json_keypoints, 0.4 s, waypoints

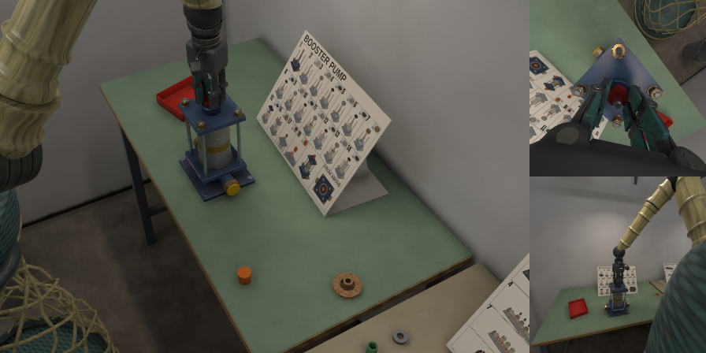R 578 -333 259, -1 0 -100, 9 100 0, 30. Base. Camera -357 -935 1112, 63 31 -71, 44 -90 0
{"arm": {"points": [579.0, -333.2, 379.2, 575.6, -358.1, 259.2, 580.2, -308.0, 259.2]}, "base": [0.0, 0.0, 0.000]}

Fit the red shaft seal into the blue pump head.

{"arm": {"points": [578.5, -332.4, 379.5, 574.5, -368.5, 259.6, 581.4, -297.4, 259.3]}}
